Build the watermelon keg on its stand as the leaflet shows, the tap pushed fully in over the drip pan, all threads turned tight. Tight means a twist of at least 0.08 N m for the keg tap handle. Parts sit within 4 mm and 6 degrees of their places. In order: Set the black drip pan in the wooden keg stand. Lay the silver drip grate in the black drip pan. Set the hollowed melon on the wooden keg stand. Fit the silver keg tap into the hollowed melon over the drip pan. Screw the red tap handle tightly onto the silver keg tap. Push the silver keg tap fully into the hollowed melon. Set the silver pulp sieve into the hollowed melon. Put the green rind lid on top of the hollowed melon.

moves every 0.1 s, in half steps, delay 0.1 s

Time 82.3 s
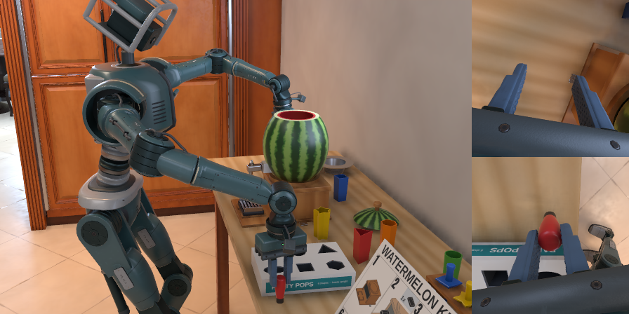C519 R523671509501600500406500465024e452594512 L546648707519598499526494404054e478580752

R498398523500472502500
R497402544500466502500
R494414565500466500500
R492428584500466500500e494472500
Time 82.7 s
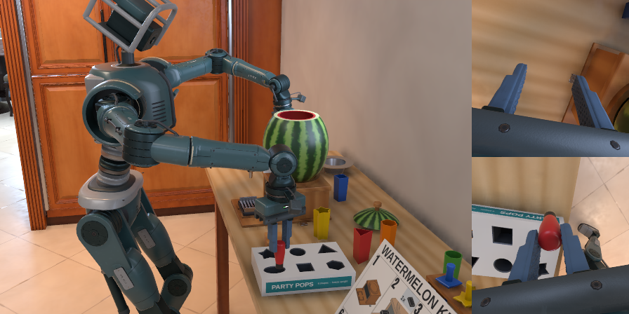C519 R522650515500600500415500448024e448587510 L546648707519598499526494404054e478580752

R490444593500466502500e510474506
R491458603502464501500
R490466608502464500500
R488472610500466500500
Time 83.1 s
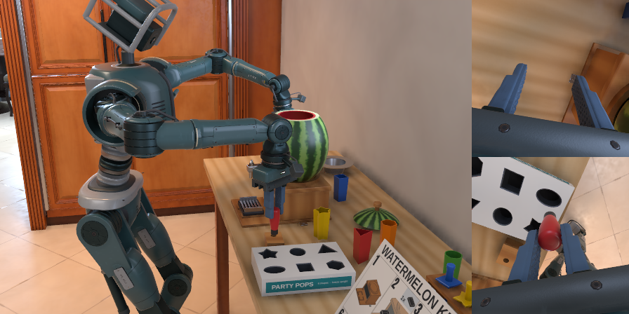C519 R521639535500600500430500428024e449583511 L546649707519598499526494404054e478580752

R488478610500466502500
R491480612502466501500
R490480610502466500500e545478530
R488478610500466500500
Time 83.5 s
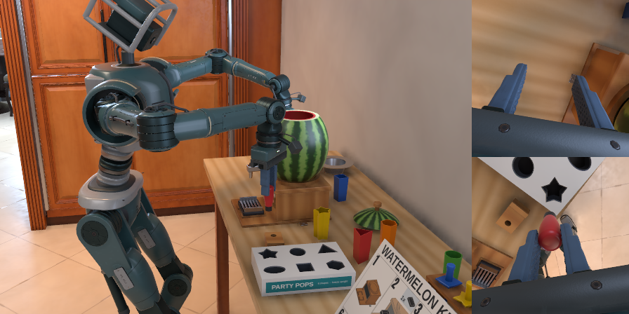C519 R519634558500600500450500413024e456580515 L546648707519598499526494404054e478580752

R489478612500464500500
R490480610500464500500
R488480610502466500500
R488480610502466501500
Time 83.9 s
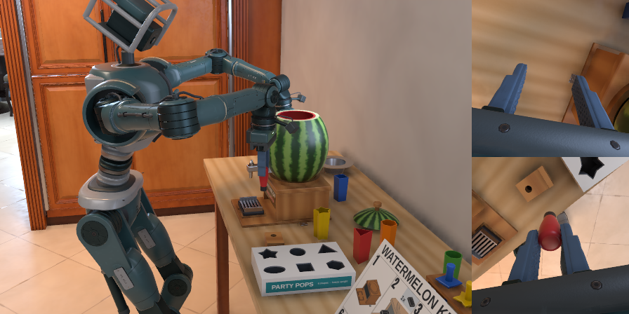C519 R517630581500600500474500404024e467576523 L546648707519598499526494404054e478580752

R490480610500466502500e555480565
R490480610500464500500e553476571
R490478610500466498500
R490480610502466500500
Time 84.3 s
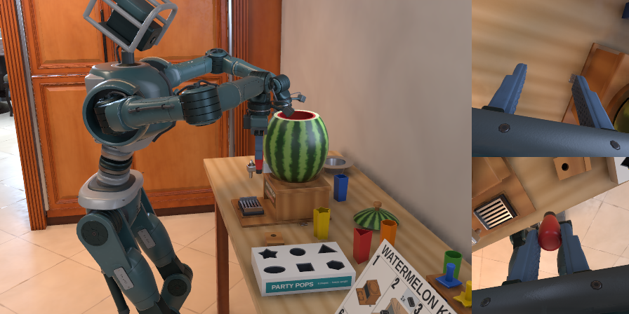C519 R514626604500600500499500400024e478572536 L547648707519598499526494404054e478579752

R491480612502466500500
R491484612502466500500
R490490610500466500500
R489506606500464500500e527498594
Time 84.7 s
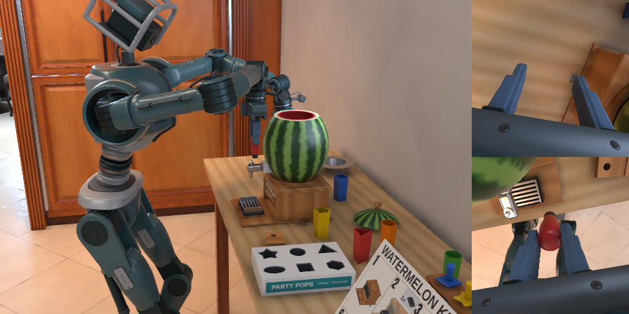C519 R512622628500600500523500403024e487570554 L546648707519598499526494404054e478579752

R491518595500466500500e519502584
R494516559502480500500
hold
hold
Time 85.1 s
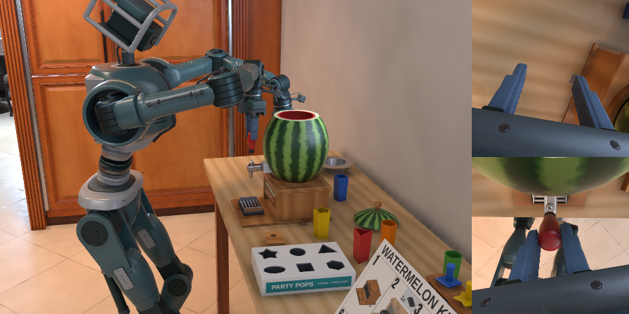C519 R511624644500600500541500409024e492570571 L546649707519598499526494404054e478580752

R501500498
R500502500
R500510500500500498500
R498520499
